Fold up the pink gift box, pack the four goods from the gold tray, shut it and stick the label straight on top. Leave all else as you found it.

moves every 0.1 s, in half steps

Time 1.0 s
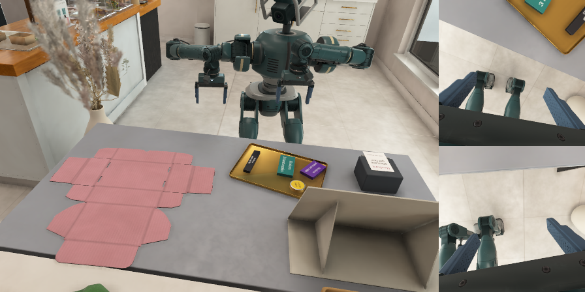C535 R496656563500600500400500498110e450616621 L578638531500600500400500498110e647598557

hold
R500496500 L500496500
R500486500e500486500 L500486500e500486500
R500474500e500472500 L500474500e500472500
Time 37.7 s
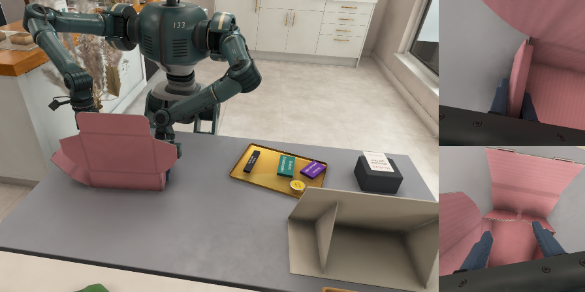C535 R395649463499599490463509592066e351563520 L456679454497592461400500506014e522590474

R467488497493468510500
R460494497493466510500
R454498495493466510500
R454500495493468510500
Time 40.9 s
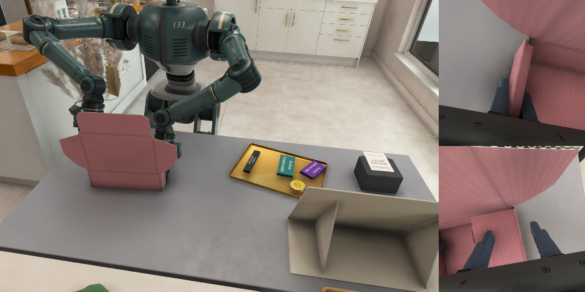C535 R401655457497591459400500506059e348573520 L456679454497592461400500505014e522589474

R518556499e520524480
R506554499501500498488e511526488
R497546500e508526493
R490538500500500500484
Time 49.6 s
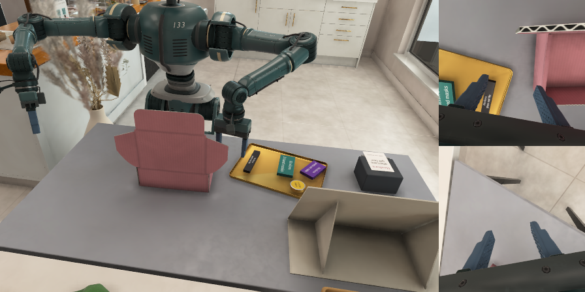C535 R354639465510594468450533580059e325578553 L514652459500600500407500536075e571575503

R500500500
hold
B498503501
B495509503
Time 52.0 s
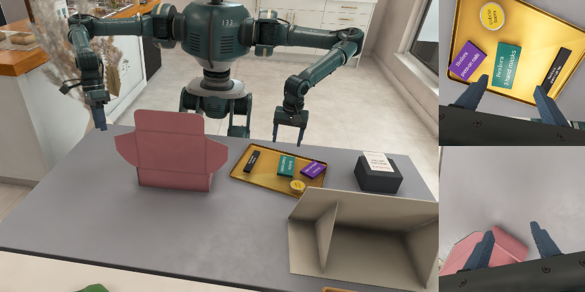C535 R405639472513594469444533576059e369578558 L564655477500600500404500529075e617576524

L514572501500498500500
L530542513
L525518514
L508506506
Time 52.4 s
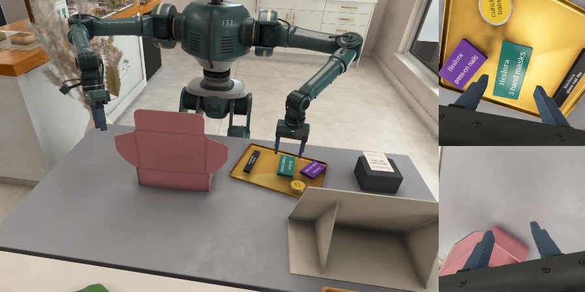C535 R405639472513594469444533576059e369578558 L568666479500600500404500528075e618579525

hold
hold
L500528500
L501556498500498500500
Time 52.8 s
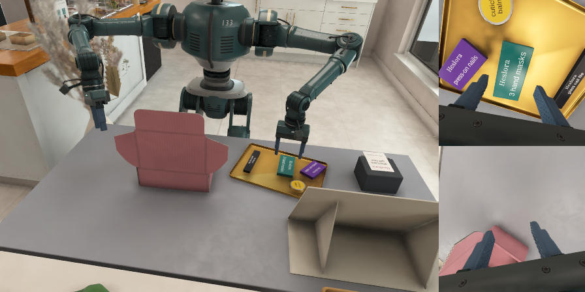C535 R405639472513594469444533576059e369578558 L568669479500600500404500528075e618580524

L501558498
L500542500
L500526500
L500512500
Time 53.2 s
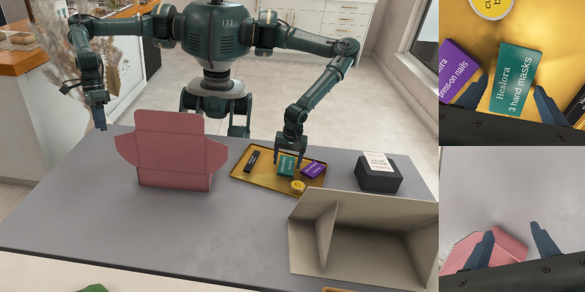C535 R405639472513594469444533576059e369578558 L569679479500600500404500527075e615583521

L500504500e502510504
Le504510505
hold
L498500499500500500497
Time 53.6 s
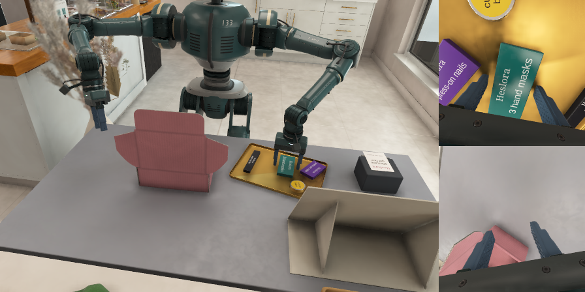C535 R405639472513594469444533576059e369578558 L569680479500600500404500527075e616585522

hold
hold
L500502500500500500497
hold
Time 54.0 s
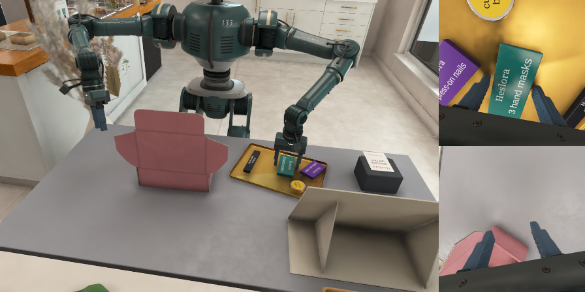C535 R405639472513594469444533576059e369578558 L568680479500600500404500527069e616585522

L500500500500500500497
hold
L500498500500500500497
hold
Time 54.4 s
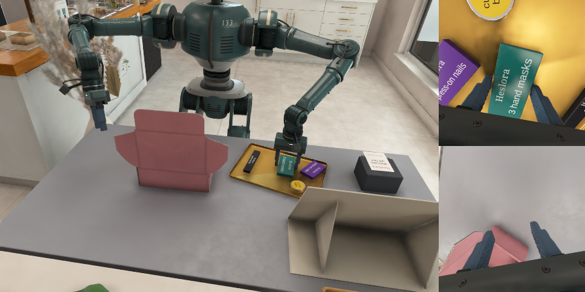C535 R405639472513594469444533576059e369578558 L568680479500600500404500527063e616585522

L500500500500500500497
hold
L500500500500500500497
hold
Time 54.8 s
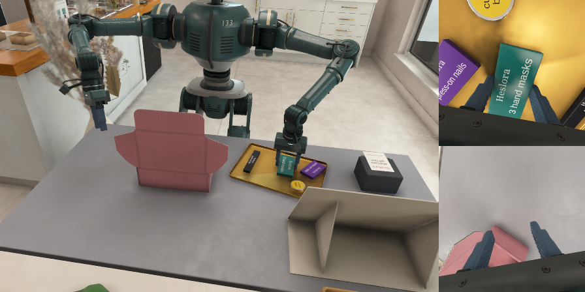C535 R405639472513594469444533576059e369578558 L568680479500600500404500527058e616585522

L500500500500500500497
hold
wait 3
L498468499
L492438497
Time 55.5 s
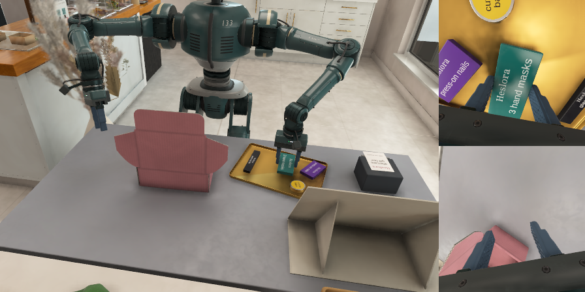C535 R405639472513594469444533576059e369578558 L568675478500600500404500527057e616584522

L466434482500498500500
L437442467500496500500
L420452457500496500500e449480441
L411460455500496500500e438482436
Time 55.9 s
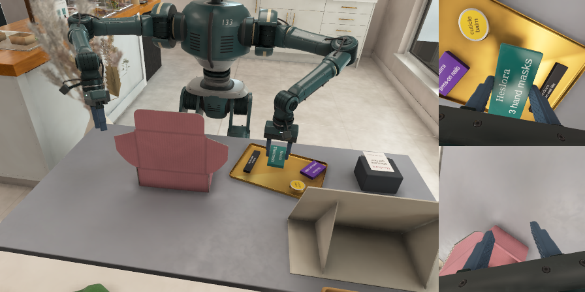C535 R405639472513594469444533576059e369577558 L554663471500600500403500524057e611580516

Re500506500 L406462456500494500500e432486438
L405468460500494500500e430490444
L403470466500494500500e423488449
Re500498500 L399476474500494500500
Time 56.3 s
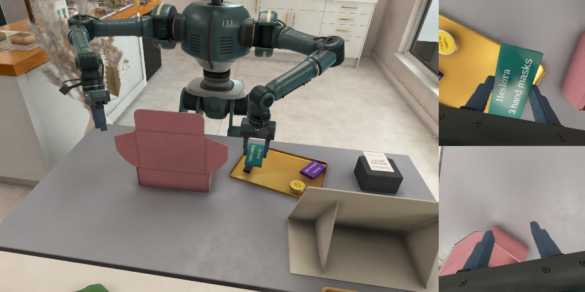C535 R405639472513594469444533576059e369579558 L532656463500600500402500520057e594577502

L396484481500494500500
L394490487499494502500
L394500497
L390500502500496500500
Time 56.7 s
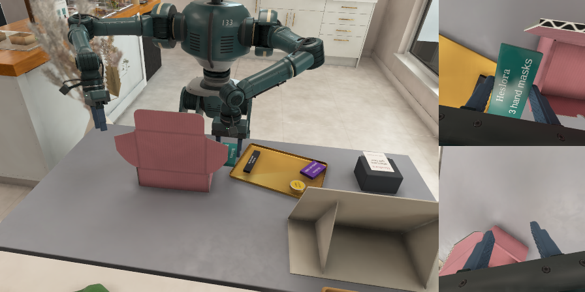C535 R405639472513594469444533576059e369578558 L509654461500600501401500516057e575577494

L390502506500494500500
L391506508497494500500
L393506509497494500500
L401504508
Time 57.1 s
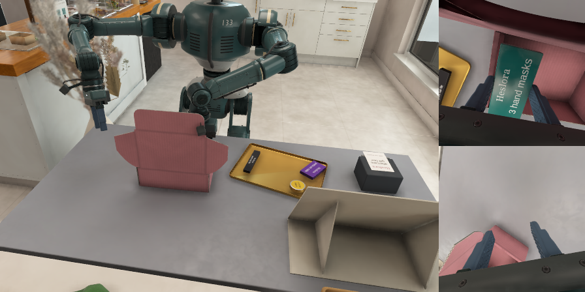C535 R405639472513594469444533576059e369578558 L484655462500600500401500512057e553580491

L438504506500498500500
hold
hold
L501498498
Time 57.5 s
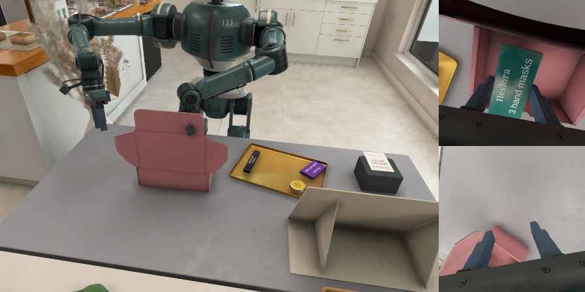C535 R405639472513594469444533576059e369578558 L479656463500600500401500511057e546581491

L498498499499500502500
hold
hold
L498532496
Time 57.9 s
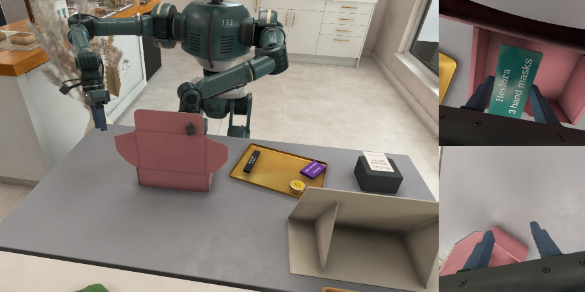C535 R405639472513594469444533576059e369578558 L479656462500600499401500511057e546581491

L495566494500502500500
L495584496
L498582499
L500566500
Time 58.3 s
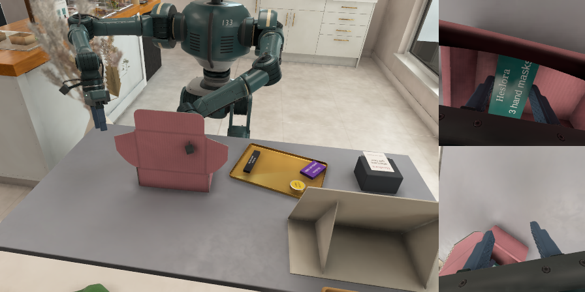C535 R405639472513594469444533576059e369578558 L478674462500600500401500512057e542591493

L500544500
L500526500
L500516500
L500508500
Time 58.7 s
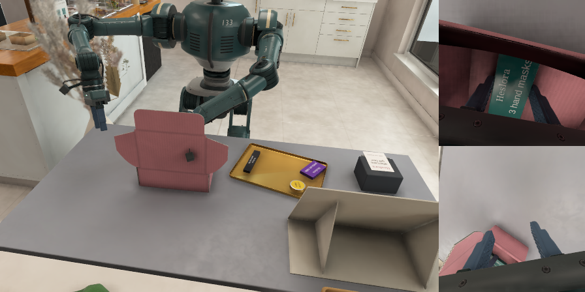C535 R405639472513594469444533576059e369578558 L478680462500600500401500512057e540596494

L500506500500500500510
hold
hold
hold
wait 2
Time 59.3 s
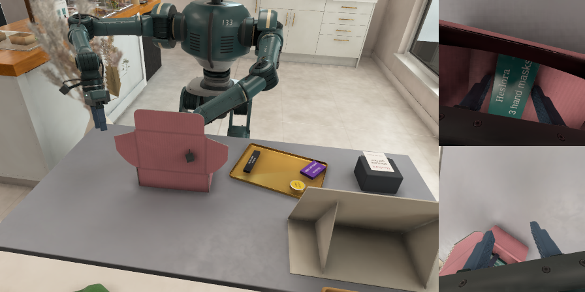C535 R405639472513594469444533576059e369578558 L478680462500600500401500512067e540596494

L500456500
L500412500
L501394498
L506402499500498500500
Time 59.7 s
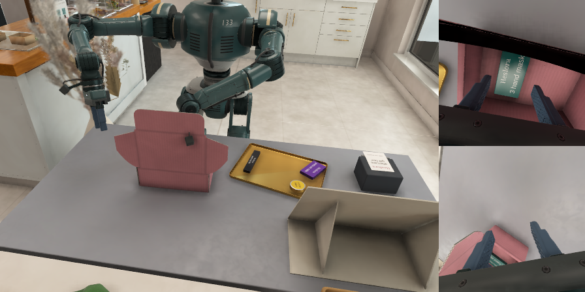C535 R405639472513594469444533576059e369578558 L479662462500600499401500512067e544587492

L522430497501486498500
L541458496503474500500
L554480496502468501500e550474498
L561494496500464500500e556480500
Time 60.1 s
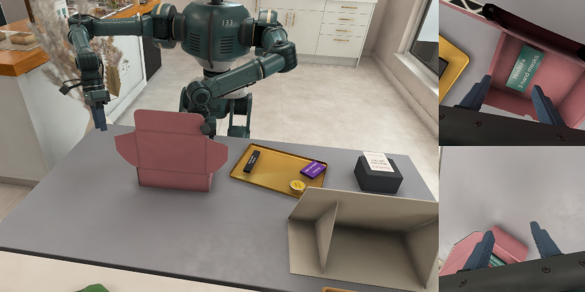C535 R405639472513594469444533576059e369578558 L488653461500600500400500492067e553579491

L561500496500462500500
L563500493500462500500
L563500493500462500500
L562498494501462498500
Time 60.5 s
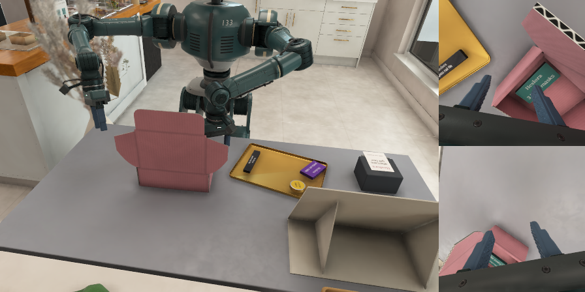C535 R405639472513594469444533576059e369578558 L502653460499600500407499463067e565577492

L562500497501462498500
L561500496500464500500
L561500496500464500500
L561502499500462500500
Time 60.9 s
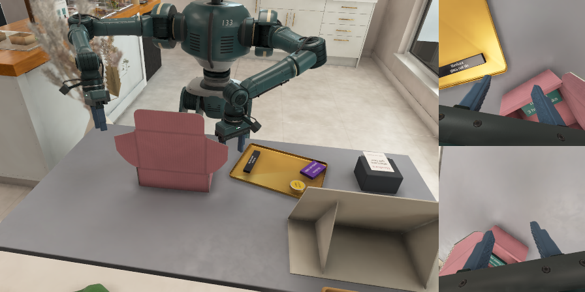C535 R405639472513594469444533576059e369578558 L516653459500600500422500438067e577576495

L562502502500462500500
L562502502501462498500
L560504503501462498500e541490519
L562506504500464500500
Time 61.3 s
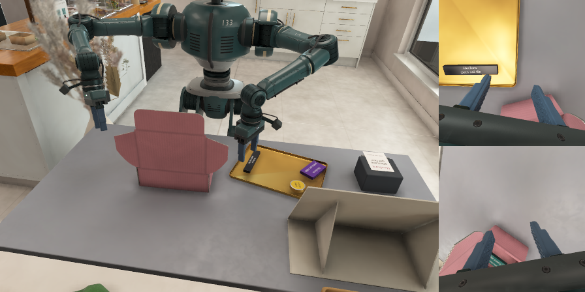C535 R405639472513594469444533576059e369578558 L530654460500600500443500418067e587575499

L561506506500464500500
L560508508500462500500
L561508509500462500500
L560508510501462498500
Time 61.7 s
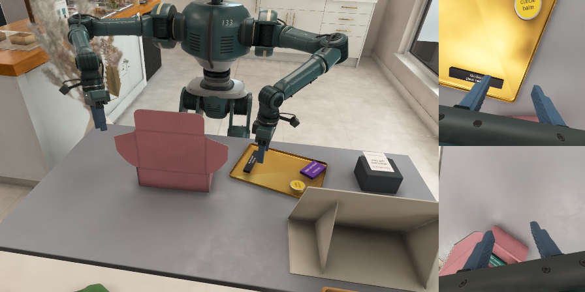C535 R405639472513594469444533576059e369578558 L543656461499600500469500405067e598575505

L560508513501462498500
L560510513500464500500
L559510512500464500500
L559512515500462500500
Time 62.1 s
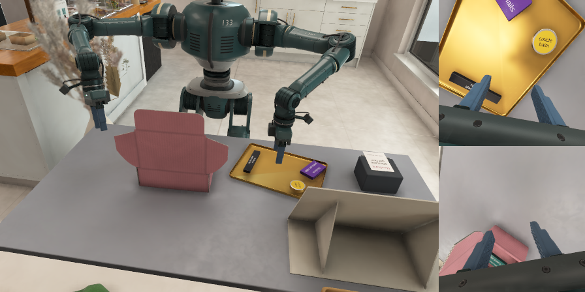C535 R405639472513594469444533576059e369578558 L556658464499600500498500400067e607576512

L559512515500462500500
L559512515501462498500
L559512515501462498500
L559512518500462500500
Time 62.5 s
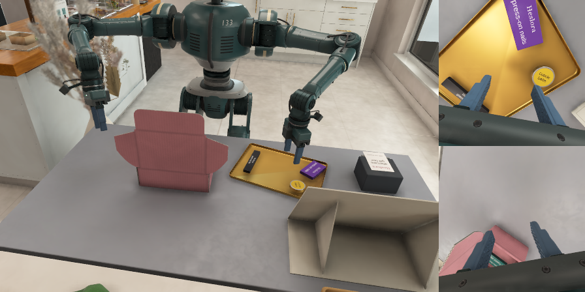C535 R405639472513594469444533576059e369578558 L570661468500600500528500404067e614578520

L558510516500464500500e526502535
L559510515500464497500e523502533
L559512515498462499500e524504538
L559514515500462500500
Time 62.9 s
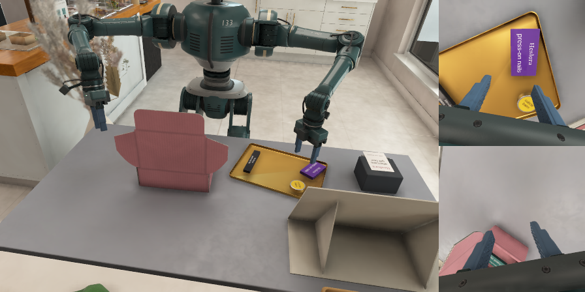C535 R405639472513594469444533576059e369578558 L583663471500600500554500416067e620579529

L558516514500464500500
L552522514500466500500
L531516509500478500500
hold
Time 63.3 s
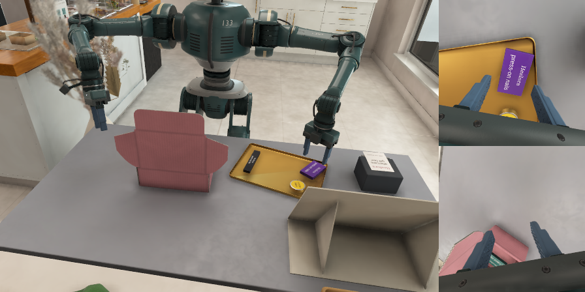C535 R405639472513594469444533576059e369578558 L592667474500600500570500429067e624581535

hold
hold
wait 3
L498500499
hold
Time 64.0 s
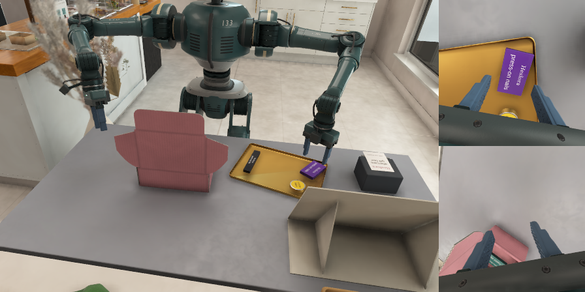C535 R405639472513594469444533576059e369578558 L592667474500600500570500428067e624581534

hold
hold
L494528491
L491556483
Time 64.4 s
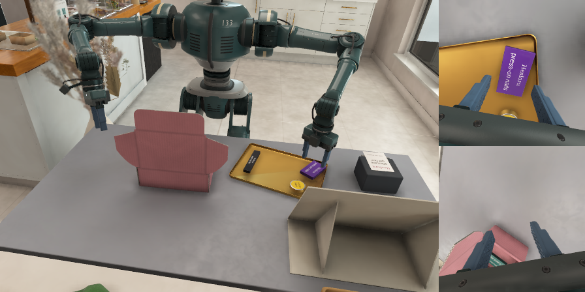C535 R405639472513594469444533576059e369578558 L591671472500600500570500428067e623581533

L491558486
L495544494
L498526499
L501512498500500500497
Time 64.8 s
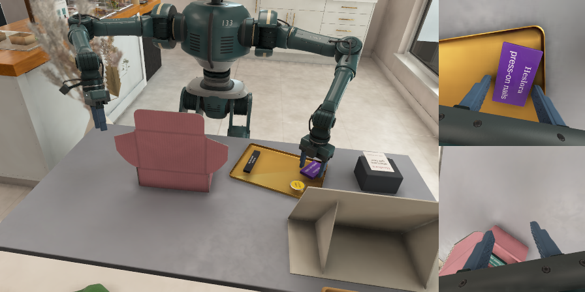C535 R405639472513594469444533576059e369578558 L590679471500600500570500428067e619584527

L501504498
L502502497500500500497
hold
L501500498500500500497
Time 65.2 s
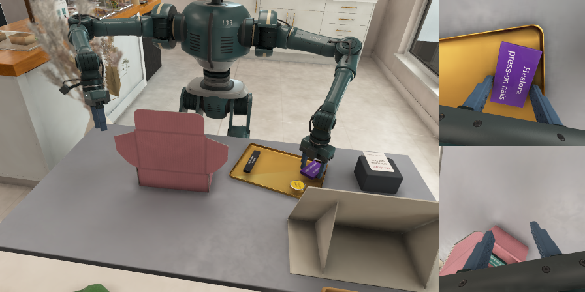C535 R405639472513594469444533576059e369578558 L590680470500600500570500428058e619584526

L500500500
L500500500500500500497
hold
L500500500500500500497
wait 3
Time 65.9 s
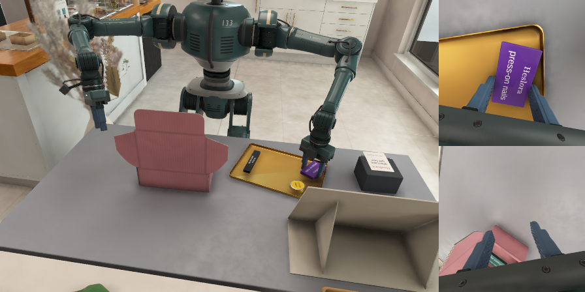C535 R405639472513594469444533576059e369578558 L590680470500600500570500428054e619584526

hold
L500468500
L491440498
L460438493500506500500e500478497
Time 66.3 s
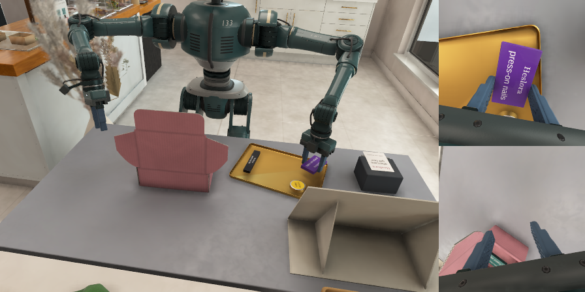C535 R405639472513594469444533576059e369578558 L589671470500600500569500428054e620582529

L431450485500514500500e481480473
L412462481500518500500e466486452
L402470480500520500500e458486446
L400474479500520500500
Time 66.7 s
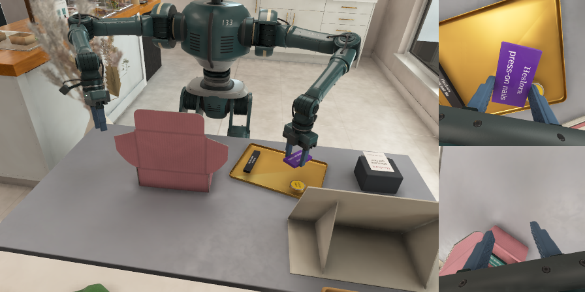C535 R405639472513594469444533576059e369578558 L569663466500600500559500419054e614578520

L397474480500520500500
L399474481500518500500
L401476482500518500500
L398478485500520500500
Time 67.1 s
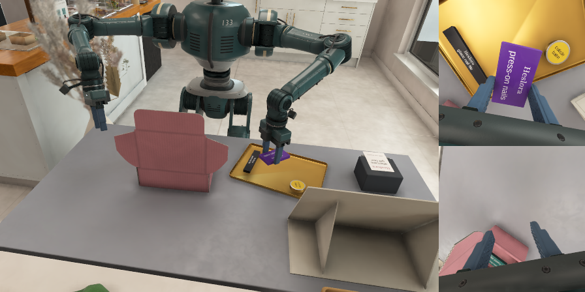C535 R405639472513594469444533576059e369578558 L546658461500600500546500411054e602576508

L396480488500520500500e430488454
L395484493499520502500e423488456
L397486497499520502500
L396490501500518500500
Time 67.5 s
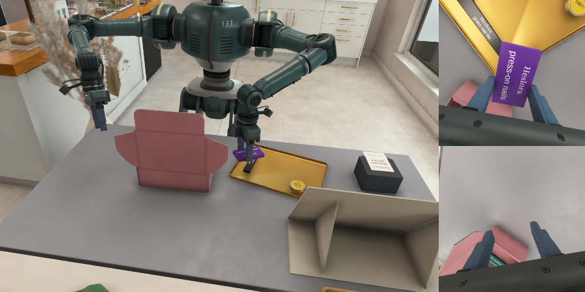C535 R405639472513594469444533576059e369578558 L522654460500600500532500405054e585574498

L397494507500518500500
L396498511502520501500
L396500514502520501500
L395502516499520502500
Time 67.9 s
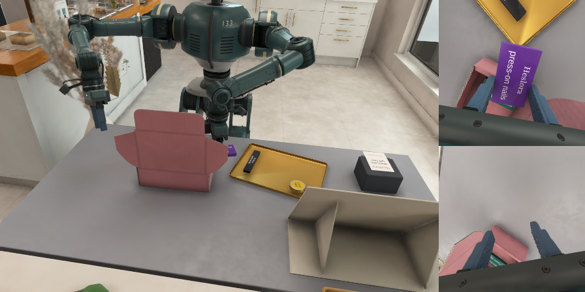C535 R405639472513594469444533576059e369578558 L502654462500600501519501402054e567576492

L397504517499520502500
L397504517499518502500
L395504518500518500500
L397504517500518500500
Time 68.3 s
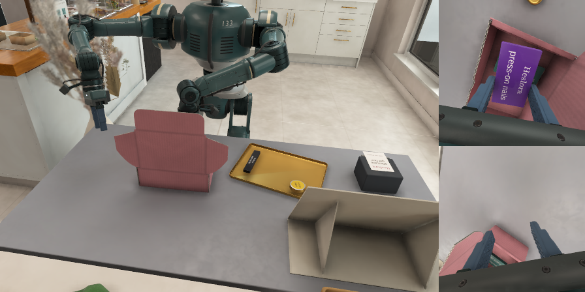C535 R405639472513594469444533576059e369578558 L475655467500600501502501400054e546579491

L395504518499520502500
L397504520499520502500
L404502517499518502500
L439502511
